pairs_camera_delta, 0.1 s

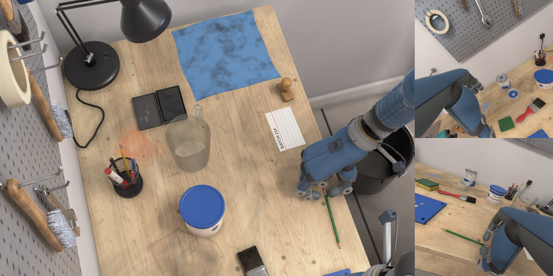R 316 153 1813, 7 61 79, -99 13 -1, 7, tips 30 52 176, 32 99 178, 11 70 120, -18 65 106. L 203 348 1301, 5 44 90, 97 -25 7, 154, tips 26 17 196, 37 -167 199, 7 -168 200, -22 -169 194. Camera 1713, -4 -44 -90

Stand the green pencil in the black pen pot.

R: position x=-1 y=+0 z=+1 grip=-1 thumb thumb_x=+0 thumb_y=+3 thumb_z=+0 index index_x=+0 index_y=-2 index_z=+0 middle middle_x=+0 middle_y=+0 middle_z=+0 ring ring_x=+0 ring_y=+0 ring_z=+1 | L: position x=+0 y=+0 z=+0 rotation rx=+0.1 ry=-0.1 rz=+0.0
